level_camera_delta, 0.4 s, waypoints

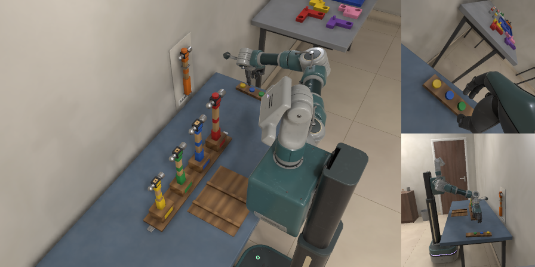R 196 1180 1394, 4 100 -3, 50 1 86, 39, tips 15 20 124, 24 73 126, 7 74 125, -10 40 66, -22 39 59. Base. Camera 1304, -3 74 67, 100 4 0

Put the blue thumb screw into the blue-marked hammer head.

R518568531502500499500t500500500i500500499m500500500r500500499l501500500 B500500500
